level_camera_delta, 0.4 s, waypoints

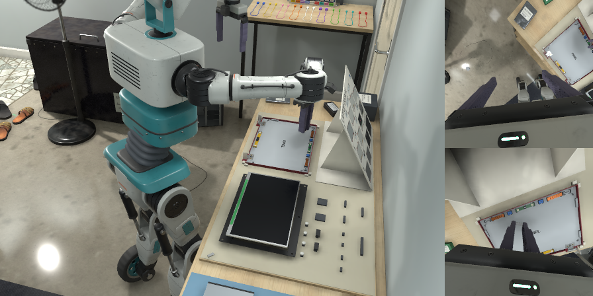R 329 921 1443, -1 100 0, -69 -1 -72, 19. L 45 691 1710, 0 100 0, 64 0 -76, 128. Base. Camera 1003, 1 58 82, 100 -1 0

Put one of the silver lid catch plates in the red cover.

R524500556500466499496 L500500500 B500500500
